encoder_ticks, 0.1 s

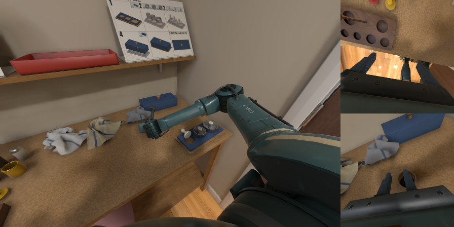R joints 86 40 -110 108 -157 75 -75, 575 -202 102, 79 -22 -58, -28 -96 -1, 32. L joints 124 69 -108 113 107 -98 44, 388 319 258, 0 0 -100, 0 -100 0, 110. Torso joints 336. Base. Head -32 36. Camera 104 -46 520, 69 -43 -58, -52 -85 0
3032,2502,796,3277,259,2907,1200,32,3460,2829,817,3338,3260,934,2548,110,336,0,0,2048,1689,2452

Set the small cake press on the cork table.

3049,2508,804,3290,278,2916,1186,32,3460,2829,817,3338,3260,934,2548,110,336,0,0,2048,1690,2453
